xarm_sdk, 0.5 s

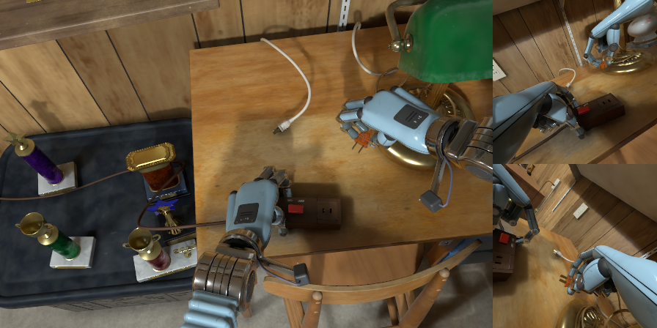R 514 -325 76, 9 -11 -99, 99 -9 10, 12, tips 15 73 127, 26 104 127, 7 99 127, -10 65 57, -22 62 51. L 553 -138 25, -24 -19 -95, -61 79 0, 46, tips 16 -58 128, 25 -120 127, 7 -120 127, -10 -65 58, -22 -63 51. Camera 366 89 794, 34 -30 -89, -76 -64 -8
right.set_servo_cartesian([514.4, -324.7, 76.0, 174.5, 5.8, 84.5])
right.set_gripper_position(98)
right.move_thumb(14.9, 72.9, 126.8)
right.move_index(26.2, 104.4, 127.5)
right.move_middle(6.6, 99.3, 127.2)
right.move_ring(-10.2, 65.0, 56.9)
right.move_little(-22.2, 62.5, 50.6)
left.set_servo_cartesian([553.1, -138.1, 24.7, -179.9, -17.8, -142.1])
left.set_gripper_position(360)
left.move_thumb(15.8, -58.0, 127.9)
left.move_index(25.0, -120.1, 127.4)
left.move_middle(6.9, -120.3, 127.2)
left.move_ring(-10.2, -64.7, 57.8)
left.move_little(-22.0, -62.7, 51.0)

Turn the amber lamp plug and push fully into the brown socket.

right.set_servo_cartesian([505.2, -295.4, 81.9, 168.0, 21.4, 93.2])
right.set_gripper_position(0)
right.move_thumb(17.8, 93.3, 118.4)
right.move_index(24.1, 91.3, 124.4)
right.move_middle(6.0, 87.2, 123.1)
right.move_ring(-10.6, 65.5, 56.8)
right.move_little(-21.6, 62.4, 50.3)
left.set_servo_cartesian([556.0, -140.1, 25.4, -189.6, -17.4, -139.2])
left.set_gripper_position(242)
left.move_thumb(16.9, -76.1, 126.3)
left.move_index(23.7, -107.1, 126.3)
left.move_middle(6.3, -102.3, 123.1)
left.move_ring(-10.5, -65.0, 57.7)
left.move_little(-20.7, -62.7, 51.6)
